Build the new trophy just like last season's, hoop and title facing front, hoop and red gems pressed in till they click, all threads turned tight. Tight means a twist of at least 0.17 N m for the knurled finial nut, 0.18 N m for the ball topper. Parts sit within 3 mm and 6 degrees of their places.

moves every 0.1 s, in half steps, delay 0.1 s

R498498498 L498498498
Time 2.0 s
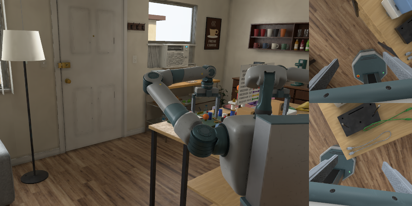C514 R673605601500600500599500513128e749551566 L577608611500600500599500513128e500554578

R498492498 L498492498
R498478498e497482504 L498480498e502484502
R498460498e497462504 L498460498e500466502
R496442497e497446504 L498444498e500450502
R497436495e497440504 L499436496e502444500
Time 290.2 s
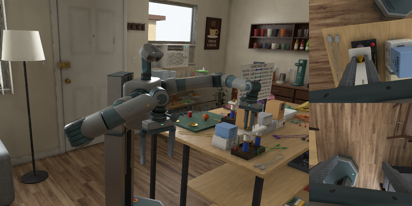C514 R506621495500600500417500444128e429588488 L648631624500600500441500581023e617566703

L497498504500648500500
L497498504500648500500
L497498504500648500500
L497498504500648500500e501506494
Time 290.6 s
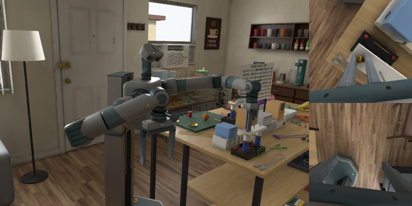C514 R506621495500600500417500444128e429588488 L648631624500600500519500598023e617568704

L497498504500648500500
L497498504500650500500
L499498504500650500500
L499498504500650500500
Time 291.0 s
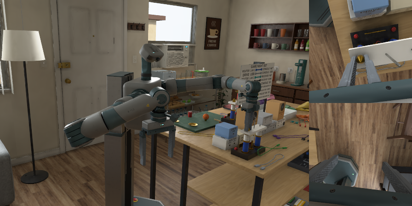C514 R506621495500600500417500444128e429589488 L648631624500600500585500553023e617569703

L499498504500648500500
L499498504500648500500
L499498504500648500500
L499498504500648500500
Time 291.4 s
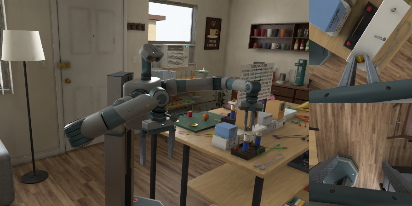C514 R506621495500600500417500444128e429589488 L648631624500600500597500474023e618571703

L499496504500648500500
L499496504500648500500
L499496504500650500500e501504494
L499496504500650500500
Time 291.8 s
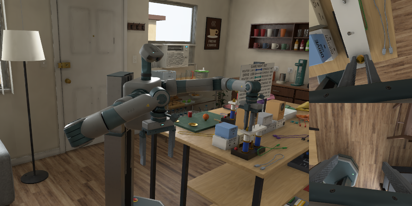C514 R506621495500600500417500444128e429589488 L648631624500600500547500412023e618573703

L499496504500650500500
L499496504500648500500
L499496504500648500500
L499496504500648500500
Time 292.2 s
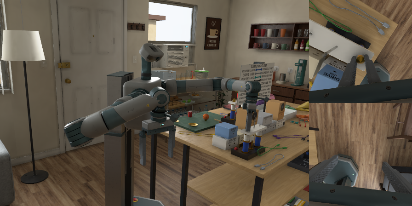C514 R506621495500600500417500444128e429588488 L648631624500600500477500403023e618573703

L500496502500642500500
L500496502500604500500
hold
hold
